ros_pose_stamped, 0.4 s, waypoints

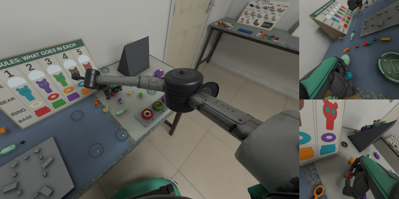R 609 61 14, 0 0 -100, 86 -50 0, 14, tips 17 26 106, 17 66 107, 6 44 74, -10 40 66, -21 39 59. L 248 653 13, 1 1 -100, -91 42 0, 13, tips 17 -26 107, 18 -65 108, 6 -44 74, -10 -40 66, -21 -39 60. Base. Head -14 42. Camera 136 -20 488, 63 -18 -76, -24 -97 3
right_pose: {position: {x: 0.6094, y: 0.0610, z: 0.0136}, orientation: {x: -0.867, y: -0.498, z: -0.003, w: 0.001}}
right_gripper: {position: 0.0140}
right_thumb: {thumb_x: 0.0167, thumb_y: 0.0258, thumb_z: 0.1060}
right_index: {index_x: 0.0174, index_y: 0.0660, index_z: 0.1075}
right_middle: {middle_x: 0.0063, middle_y: 0.0436, middle_z: 0.0744}
right_ring: {ring_x: -0.0099, ring_y: 0.0404, ring_z: 0.0663}
right_little: {little_x: -0.0209, little_y: 0.0393, little_z: 0.0595}
left_pose: {position: {x: 0.2484, y: 0.6529, z: 0.0132}, orientation: {x: -0.536, y: 0.844, z: 0.001, w: 0.006}}
left_gripper: {position: 0.0134}
left_thumb: {thumb_x: 0.0171, thumb_y: -0.0259, thumb_z: 0.1066}
left_index: {index_x: 0.0177, index_y: -0.0650, index_z: 0.1078}
left_middle: {middle_x: 0.0065, middle_y: -0.0437, middle_z: 0.0738}
left_ring: {ring_x: -0.0101, ring_y: -0.0402, ring_z: 0.0662}
left_little: {little_x: -0.0215, little_y: -0.0391, little_z: 0.0597}
base: {forward: 0.0000, left: 0.0000, turn_left: 0.000}
head: {pan: -0.245, tilt: 0.734}

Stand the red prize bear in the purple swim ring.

right_gripper: {position: 0.0078}
right_thumb: {thumb_x: 0.0174, thumb_y: 0.0292, thumb_z: 0.1061}
right_index: {index_x: 0.0184, index_y: 0.0610, index_z: 0.1075}
right_middle: {middle_x: 0.0063, middle_y: 0.0436, middle_z: 0.0746}
right_ring: {ring_x: -0.0099, ring_y: 0.0404, ring_z: 0.0665}
right_little: {little_x: -0.0215, little_y: 0.0393, little_z: 0.0601}
left_pose: {position: {x: 0.2484, y: 0.6530, z: 0.0132}, orientation: {x: -0.537, y: 0.844, z: 0.001, w: 0.006}}
left_gripper: {position: 0.0091}
left_thumb: {thumb_x: 0.0170, thumb_y: -0.0277, thumb_z: 0.1058}
left_index: {index_x: 0.0177, index_y: -0.0610, index_z: 0.1072}
left_middle: {middle_x: 0.0065, middle_y: -0.0437, middle_z: 0.0739}
left_ring: {ring_x: -0.0101, ring_y: -0.0402, ring_z: 0.0652}
left_little: {little_x: -0.0214, little_y: -0.0394, little_z: 0.0589}
base: {forward: -0.0001, left: 0.0001, turn_left: 0.000}
